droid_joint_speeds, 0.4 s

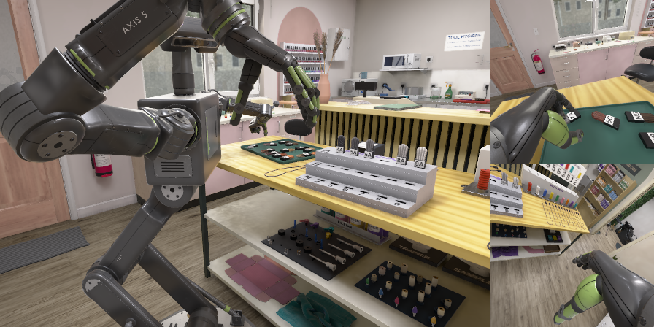R joints 54 109 -7 113 111 -92 20, 287 -422 352, 0 0 -100, 100 0 0, 96, tips 15 -12 123, 21 106 124, 4 106 125, -13 107 122, -28 104 102. L joints 77 107 -91 91 38 -86 142, 207 801 99, 21 50 -84, 76 -63 -18, 24, tips 15 -19 125, 15 -74 125, 7 -44 74, -10 -40 66, -21 -39 60. Torso joints 390. Base. Camera 297 -912 421, -10 95 -28, 99 10 -2

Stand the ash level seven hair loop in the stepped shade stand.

[0.00, 0.00, 0.00, 0.00, 0.00, 0.00, 0.00, 0.00, 0.000, 0.000, 0.000, 0.000, 0.000, 0.000, 0.000, 0.000, 0.000, 0.000, 0.000, 0.000, 0.000, 0.000, 0.000, 0.04, 0.00, -0.27, -0.50, 0.38, 0.40, 0.25, 0.74, 0.000, 0.000, 0.000, 0.000, 0.000, 0.000, 0.000, 0.000, 0.000, 0.000, 0.000, 0.000, 0.000, 0.000, 0.000, 0.000, 0.000, 0.000, 0.000]
